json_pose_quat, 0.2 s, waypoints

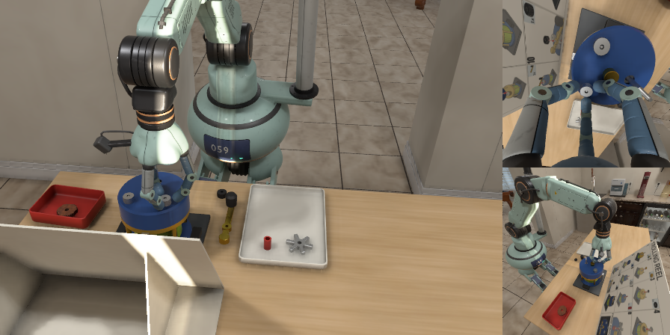R 591 43 148, 0 -1 -100, -99 14 -1, 25, tips 0 -20 147, 18 11 146, -18 10 146. Base. Camera 1197 334 661, -80 -18 -57, -22 98 0
{"arm": {"position": [0.591, 0.043, 0.148], "rotation": [0.002, 0.657, -0.754, 0.005], "gripper": 0.025, "thumb": [0.000, -0.020, 0.147], "index": [0.018, 0.011, 0.146], "middle": [-0.018, 0.010, 0.146]}, "base": [0.000, 0.000, 0.000]}

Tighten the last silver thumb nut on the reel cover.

{"arm": {"position": [0.591, 0.043, 0.147], "rotation": [0.003, 0.570, -0.822, 0.005], "gripper": 0.015, "thumb": [0.000, -0.015, 0.147], "index": [0.014, 0.008, 0.146], "middle": [-0.014, 0.008, 0.146]}}
